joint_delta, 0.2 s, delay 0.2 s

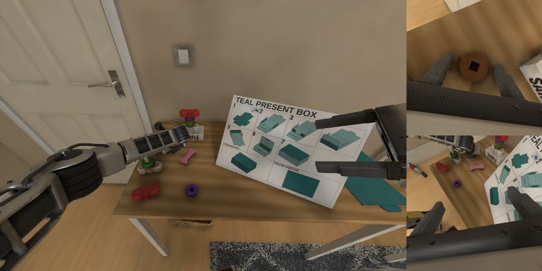R joints -20 48 71 144 -65 92 -21, 267 -290 302, 59 58 -56, 75 -64 14, 110. L joints 71 0 -94 53 -145 79 100, 616 67 17, 53 38 -76, 58 -81 0, 75. Torso joints 380. Base. Camera 123 -17 483, 75 -16 -64, -20 -98 0

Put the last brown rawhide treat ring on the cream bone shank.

L501500499501502500500460 B500500500
